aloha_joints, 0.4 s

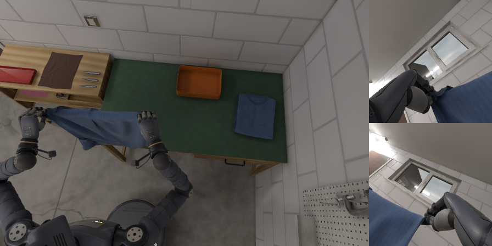R joints 52 33 -2 123 47 -64 14, 568 -207 1482, 80 37 -47, 43 20 88, 0, tips 14 43 123, 22 50 125, 3 48 126, -12 47 122, -27 49 110. L joints 73 50 -40 130 14 -78 56, 567 210 1482, 88 1 -47, -47 0 -88, 0, tips 16 -36 123, 21 -47 125, 4 -43 124, -13 -47 121, -28 -49 109. Torso joints 851. Base. Camera 202 -410 2361, 36 2 -93, 6 -100 0
[1.270, 0.869, -0.697, 2.275, 0.249, -1.358, 0.974, 0.00, 0.016, -0.036, 0.123, 0.021, -0.047, 0.125, 0.004, -0.043, 0.124, -0.013, -0.047, 0.121, -0.028, -0.049, 0.109, 0.899, 0.580, -0.038, 2.141, 0.818, -1.115, 0.240, 0.00, 0.014, 0.043, 0.123, 0.022, 0.050, 0.125, 0.003, 0.048, 0.126, -0.012, 0.047, 0.122, -0.027, 0.049, 0.110, 0.851, 0.000, 0.000, 0.000]

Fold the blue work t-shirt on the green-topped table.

[1.270, 0.868, -0.697, 2.274, 0.249, -1.357, 0.973, 0.00, 0.021, -0.073, 0.101, 0.017, -0.023, 0.111, 0.006, -0.035, 0.118, -0.013, -0.047, 0.121, -0.028, -0.049, 0.109, 0.899, 0.580, -0.038, 2.139, 0.820, -1.113, 0.238, 0.00, 0.022, 0.083, 0.097, 0.017, 0.023, 0.110, 0.006, 0.035, 0.118, -0.012, 0.047, 0.122, -0.028, 0.050, 0.110, 0.851, 0.000, 0.000, 0.000]
